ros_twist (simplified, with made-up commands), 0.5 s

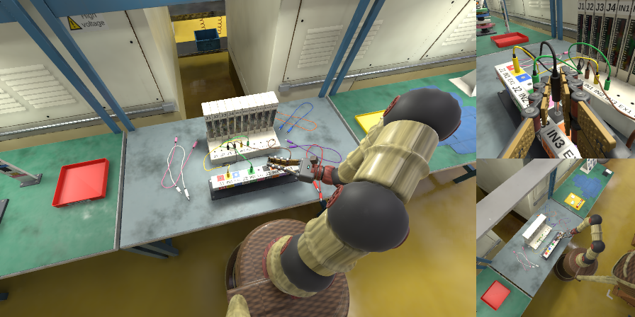R 422 -71 181, 55 81 -18, 83 -56 0, 12. Base. Camera 41 171 923, 50 -12 -86, -23 -97 0

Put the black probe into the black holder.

twist: {linear: {x: 0.001, y: 0.004, z: -0.001}, angular: {x: 0.00, y: 0.00, z: 0.00}}
gripper: {position: 0.007}
cmd_vel: {linear: {x: 0.000, y: 0.000}, angular: {z: 0.000}}
